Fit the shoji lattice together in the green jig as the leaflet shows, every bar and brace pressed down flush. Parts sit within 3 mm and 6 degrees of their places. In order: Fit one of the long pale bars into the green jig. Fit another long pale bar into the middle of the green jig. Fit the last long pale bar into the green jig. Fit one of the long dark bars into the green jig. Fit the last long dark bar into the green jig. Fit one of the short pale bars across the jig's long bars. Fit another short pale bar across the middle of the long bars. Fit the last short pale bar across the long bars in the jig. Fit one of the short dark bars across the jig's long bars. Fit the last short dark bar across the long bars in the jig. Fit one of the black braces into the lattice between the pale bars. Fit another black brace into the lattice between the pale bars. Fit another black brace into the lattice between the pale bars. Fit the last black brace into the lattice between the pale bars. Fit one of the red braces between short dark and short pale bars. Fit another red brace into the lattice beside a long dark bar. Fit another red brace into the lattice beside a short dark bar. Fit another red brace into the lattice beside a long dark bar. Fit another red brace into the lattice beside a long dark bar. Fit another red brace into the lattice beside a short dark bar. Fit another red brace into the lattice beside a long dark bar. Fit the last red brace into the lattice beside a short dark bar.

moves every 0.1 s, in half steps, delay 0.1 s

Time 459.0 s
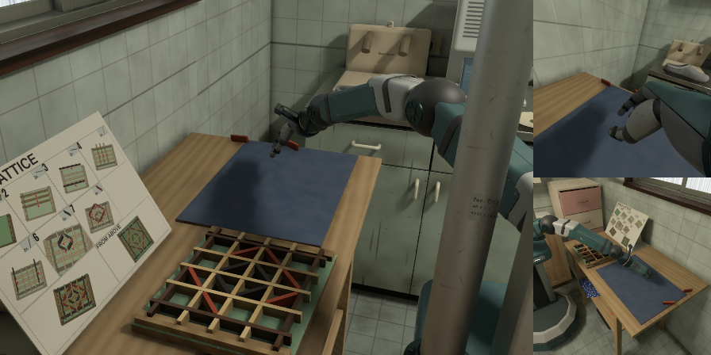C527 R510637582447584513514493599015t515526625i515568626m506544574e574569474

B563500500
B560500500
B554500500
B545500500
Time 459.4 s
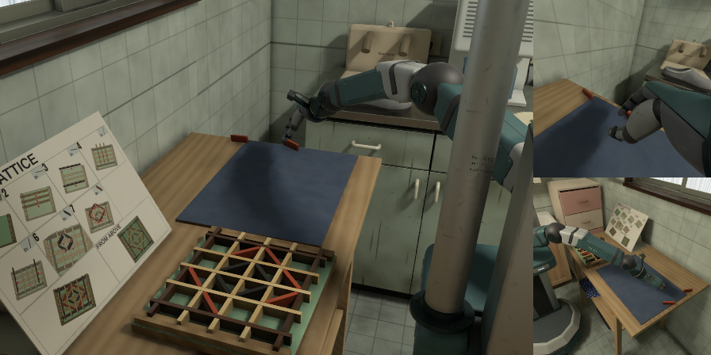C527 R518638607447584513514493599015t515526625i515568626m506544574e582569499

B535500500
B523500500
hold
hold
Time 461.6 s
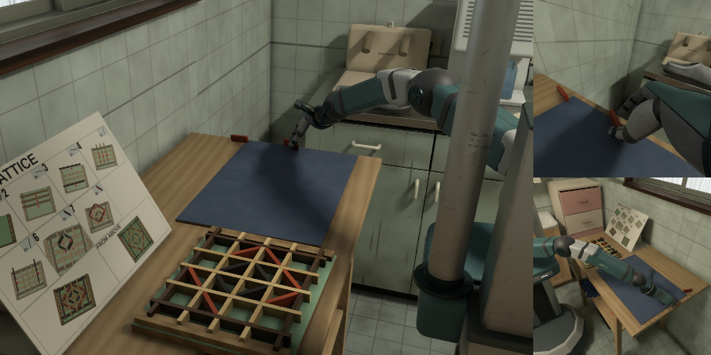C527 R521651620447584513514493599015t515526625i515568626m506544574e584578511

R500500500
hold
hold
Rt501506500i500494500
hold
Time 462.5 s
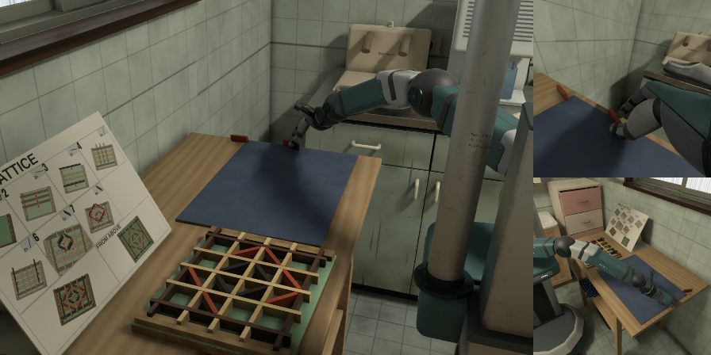C527 R521651620447584513514493599005t515532625i516561626m506544574e584578511

Rt499505500i500494500
Rt500502500
Rt500504498i500494497m500500499
Rt501508497i502491496m500500497
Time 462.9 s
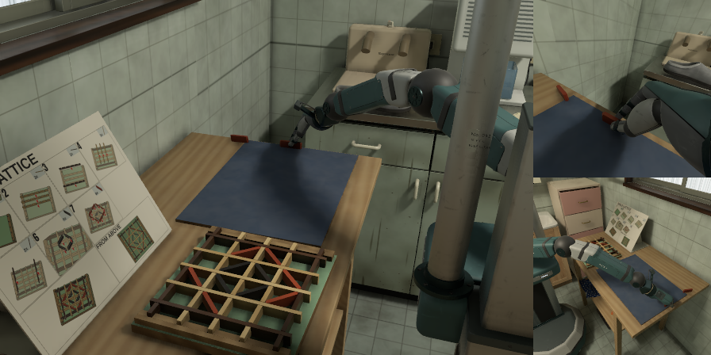C527 R521650620447584513514493599000t515536625i516556627m506544574e584578511

Rt501511496i502490496
R500492500i501491497m500500497
R500480500i501490497m500500497
R500462500m500500497
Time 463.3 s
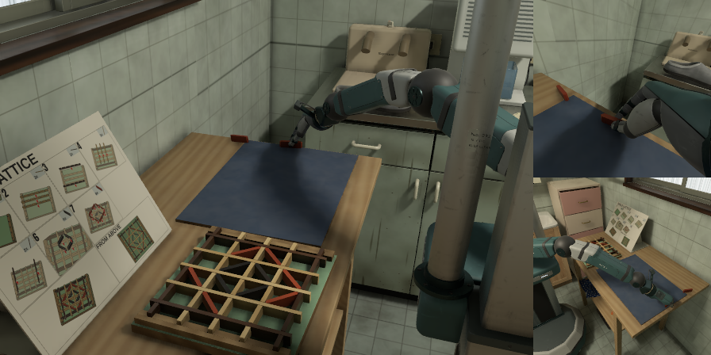C527 R521650620447584513514493599000t515537624i516555626m506544571e584577511

R501448496i502490496m500500497
R497442472500498500500
R491448447500496500500t502510497m500500497
R487466423500494500500
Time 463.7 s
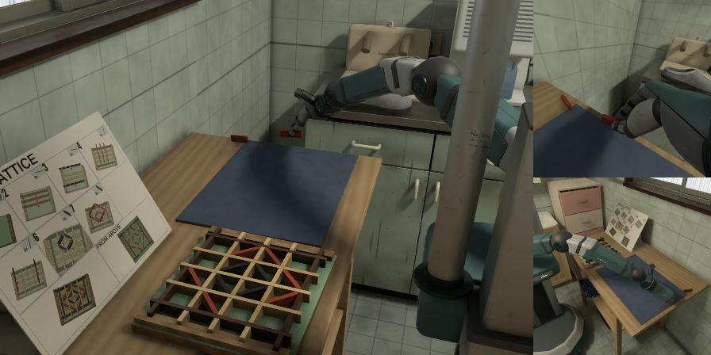C527 R521640618447584513513493599000t514537624i516555626m506544568e585569508

R483490408499492502500m500500497
R480500400499492502500
R480500400499492502500m500501497
R480500400499490502500
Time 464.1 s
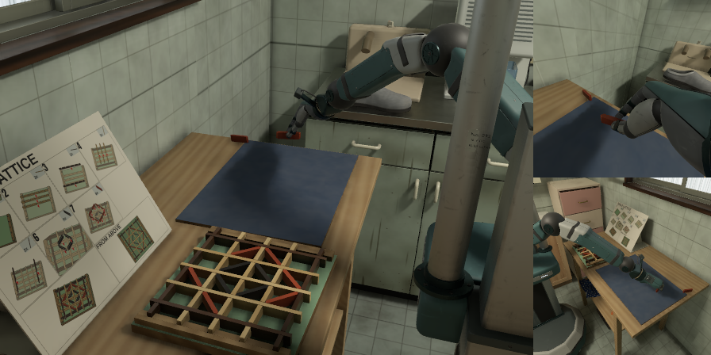C527 R517636597445583510508493599000t515537624i517555625m506544565e585549496

R478502399499490502500
R478502399499490502500
R478500399499488502500
R478500399499488502500
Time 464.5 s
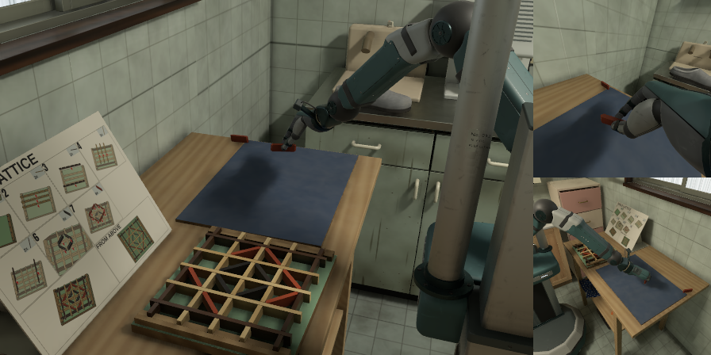C527 R513636576443582506501493600000t515537624i517555625m506545563e584539487

R478502399499488502500
R476502397499488502500
R477500400499488502500
R479500404499488502500t503510497
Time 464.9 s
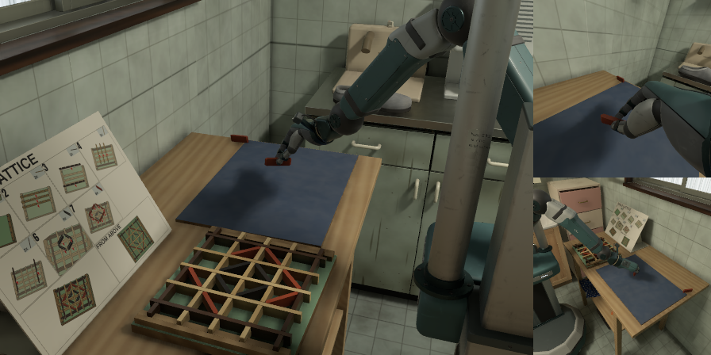C527 R509636554442581501492493599000t515537624i517555625m506545563e584533478

R479500410497488500500
R483500431497490500500
R489500453500492500500
R493500477
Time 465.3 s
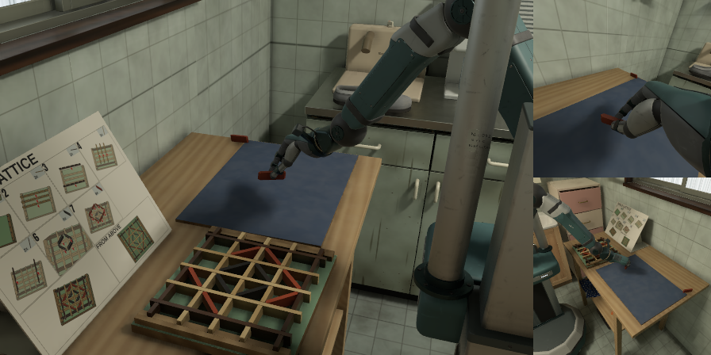C527 R506636539441581496485493599000t515537624i517555625m506545563e584530473

hold
R497500498
hold
hold
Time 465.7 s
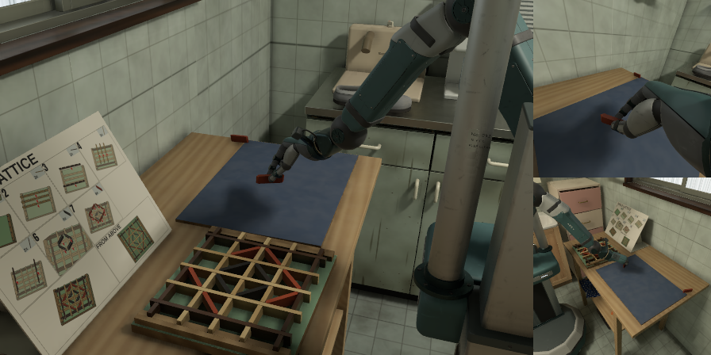C527 R505636536441581495483493598000t515537624i517555625m506545563e584529472

hold
Rt503510497m499498499
hold
hold
Rm500498500
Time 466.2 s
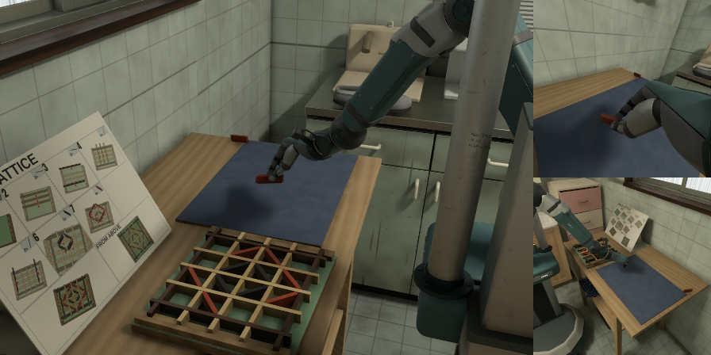C527 R505636536441581495483493598000t516537624i517555625m505543562e584529472

hold
Rm500499501
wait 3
B496500504
B485500514
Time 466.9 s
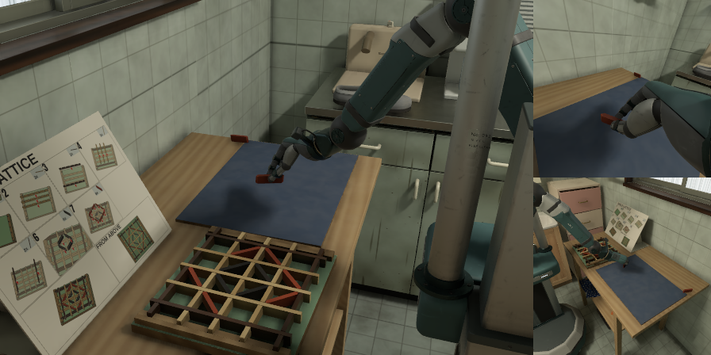C527 R505636535441581495483493598000t516537624i517555625m506542563e583529471

B469499527
R498498493 B456498539
B448498545
B447498545
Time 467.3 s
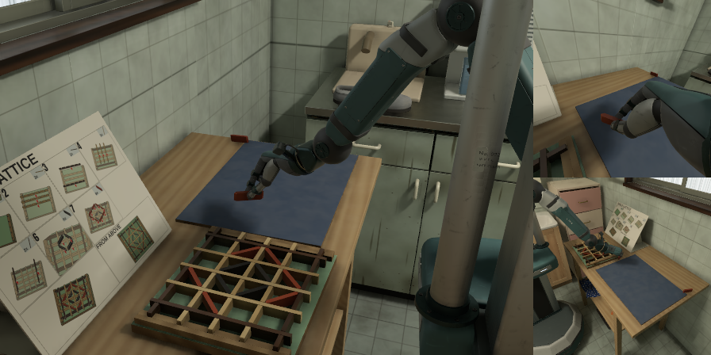C527 R489636506442581489472493596000t516537624i517555625m506542563e574529451

B452498542
B462499534
B477499520
R502500504
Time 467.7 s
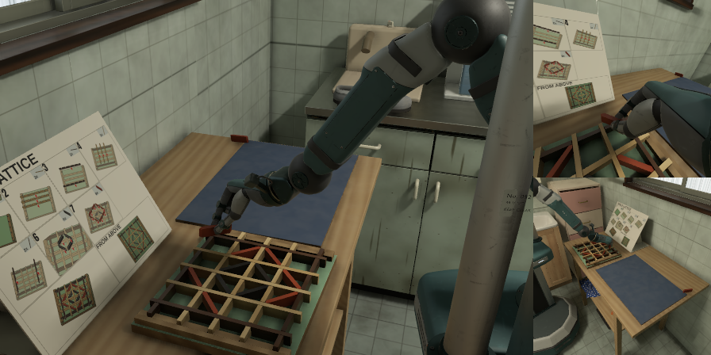C527 R477636476444581483463493593000t516537624i517555625m506542563e567529431

R501500506
hold
R500500497
hold
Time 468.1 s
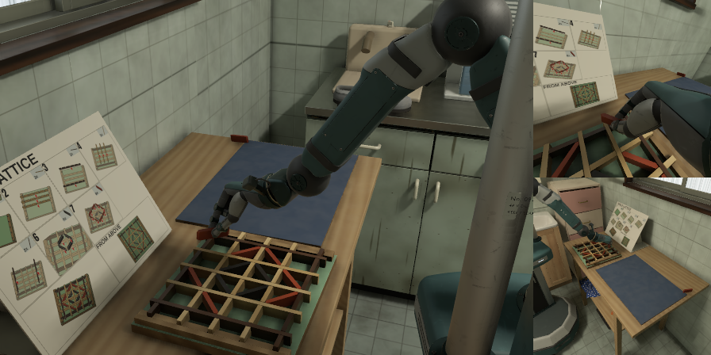C527 R477636477444581483463493593000t516537624i517555625m506542563e567529431

hold
hold
hold
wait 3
R495500481497498498500
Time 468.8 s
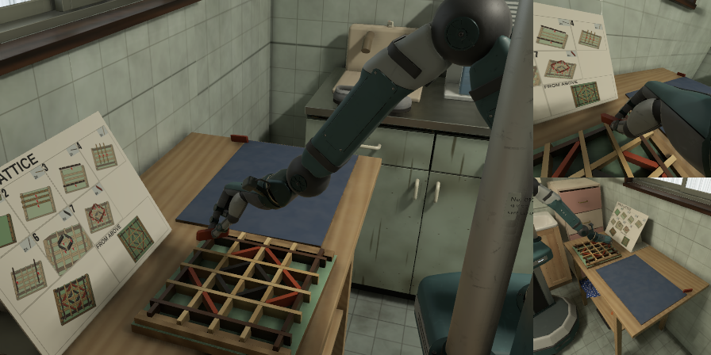C527 R477636477444581483463493593000t516537624i517555625m506542563e567529431

R491502463494494495500
R492514458495494493500
R492528465495494493500
R493528479
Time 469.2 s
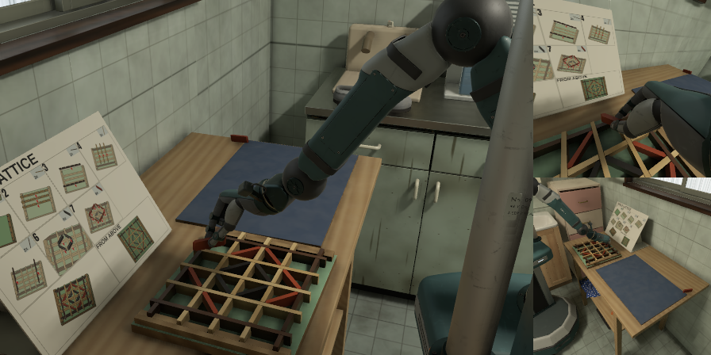C527 R475639469448582478459498591000t516537624i517555625m506542563e565530429

R497518490
hold
R500502500
hold
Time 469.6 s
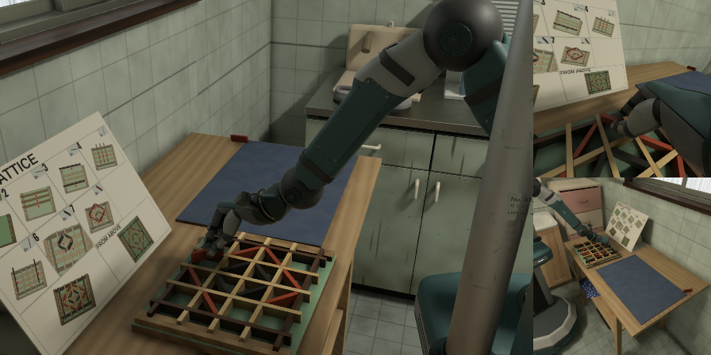C527 R475642468448582477458499591000t516537624i517555625m506542563e564531429

hold
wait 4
R500502500499502502500
R500504500
R501506498
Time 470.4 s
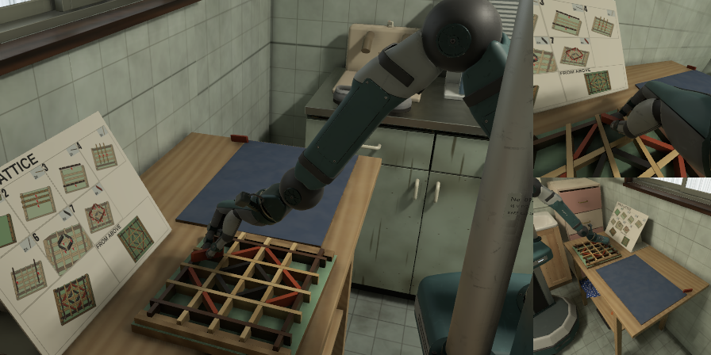C527 R475642468447582477459499591000t516537624i517555625m506542563e564531429

R501506498
R500504500
hold
hold
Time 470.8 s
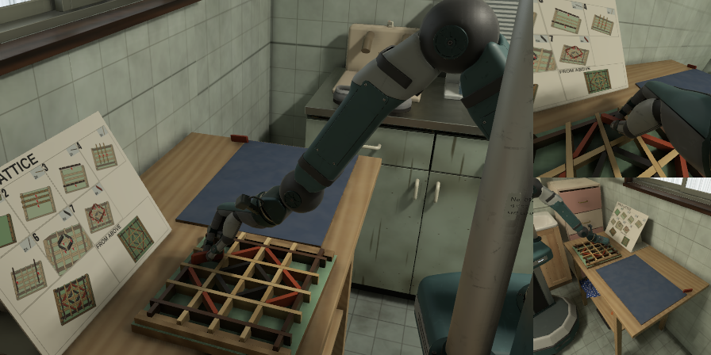C527 R475643468447582477459499591000t516537624i517555625m506542563e563532429

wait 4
R502502501
hold
R503504500
R501508498
R500514500
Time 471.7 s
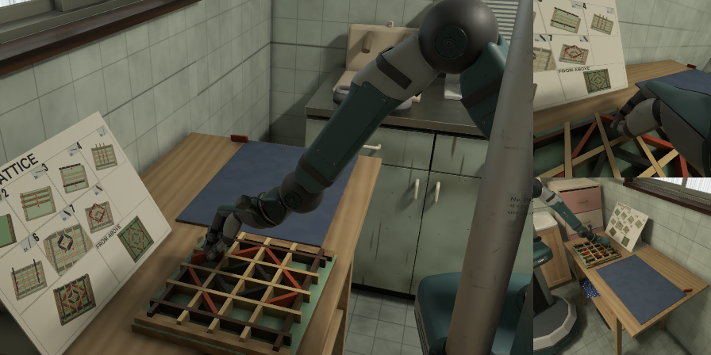C527 R475644468447582477459499591000t516537624i517555625m506542563e563532430

R500518500
R500516500
R500512500
hold
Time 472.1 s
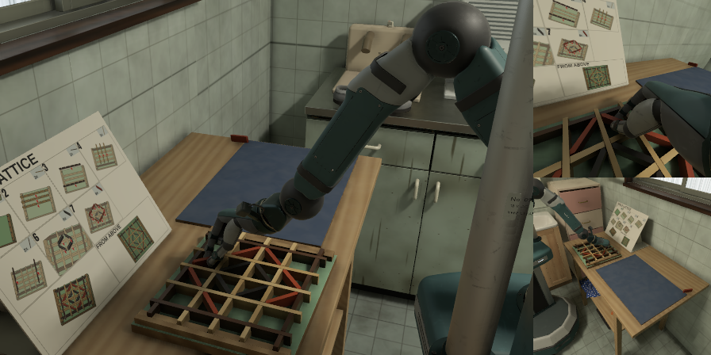C527 R475647468447582477459499591000t516537624i517555625m506542563e561534431

R500502500
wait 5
Rt501505498i501495498m500499500
Rt499500500i500499500m500500499
Rt500498500i500502500m500501500
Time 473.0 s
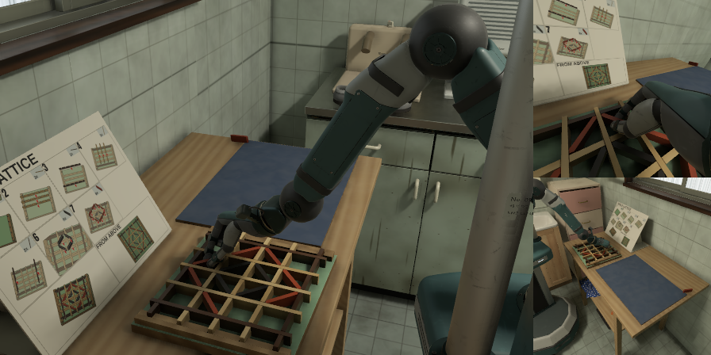C527 R475648468447582477459499591000t516536624i517555626m506541563e560534431

Rt500496500i499504500m500501500
Rt500496500i499504500
hold
Rt500499500i499503500m500500502
Ri500502500
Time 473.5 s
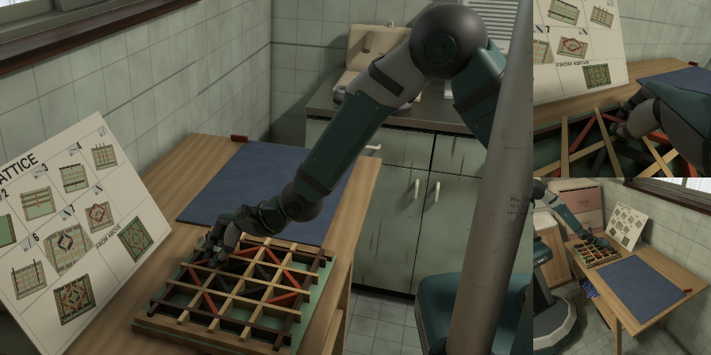C527 R475648468447582477459499591003t515532624i516559626m506542563e560534431

Rt500499500m500500502
Ri500501500m500500502
Rm500500502
hold
R500494500
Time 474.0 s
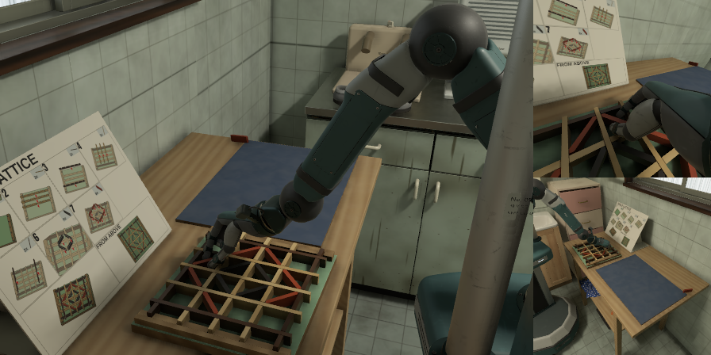C527 R475648468447582477459499591004t516532624i516561626m506542566e560534431

R500488500
R500480500m500500502
R500474500m501499503
R500476500m500502505
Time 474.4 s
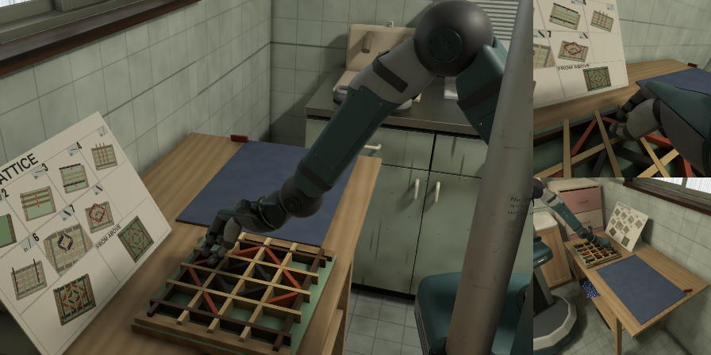C527 R475644468447582477459499591005t516532624i516562626m506542568e563532430

Rm500502504
Rm500501504
R500500500m500500502
R501498498m500500502
R501494498t499494500i499506500
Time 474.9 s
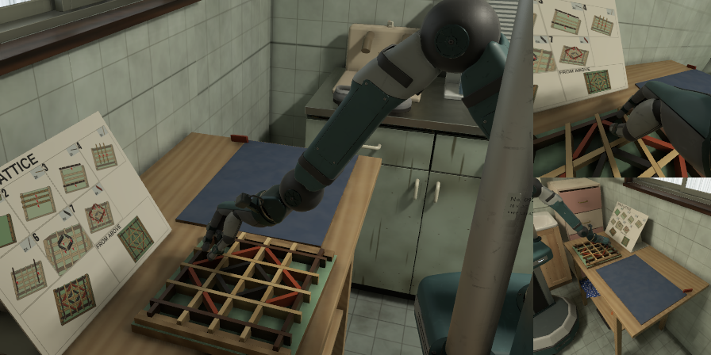C527 R475643468447582477459499591006t516532624i516562626m506543573e563531429

R500488500
R496480505t500495500m500500501
R486474512
R469478526503498500500
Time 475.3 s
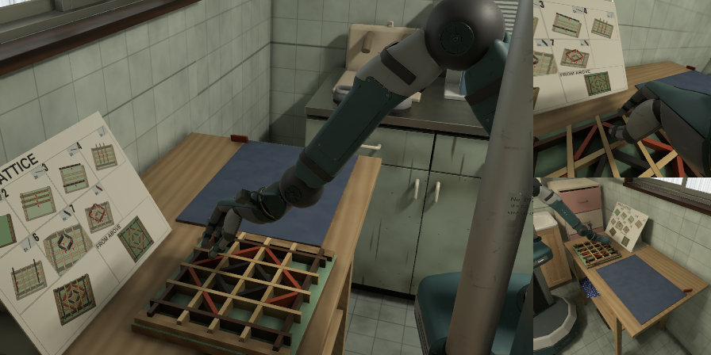C527 R474639469447582477459499591014t515526624i515567626m506543574e565530429

R451490543506498499500
R438498553506498499500
R435500556507498501500
R447500548
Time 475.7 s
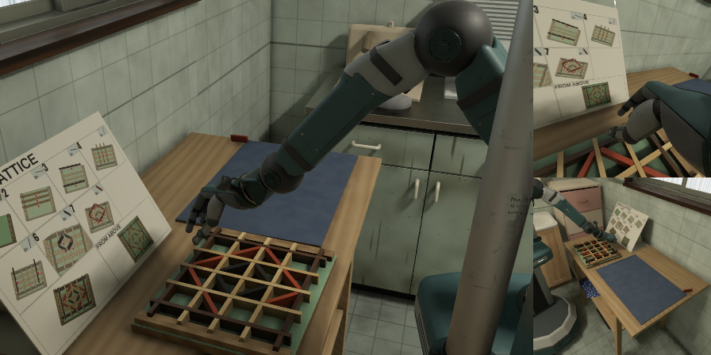C527 R465637476448583479458497591014t515526624i515567626m506543574e561534432

R463500534504500501500
R481498521
R493498509
hold
